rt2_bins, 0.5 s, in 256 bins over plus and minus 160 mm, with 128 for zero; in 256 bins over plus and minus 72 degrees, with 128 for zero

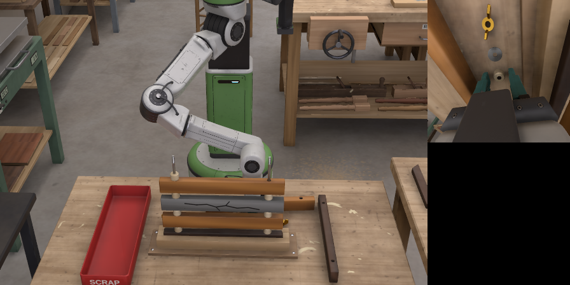R 725 99 761, 0 0 -100, 100 0 0, 43. Base. Camera 2206 86 1967, -85 -6 -53, -6 100 -2

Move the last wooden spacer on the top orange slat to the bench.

0 128 111 203 128 128 128 139 128 128 128
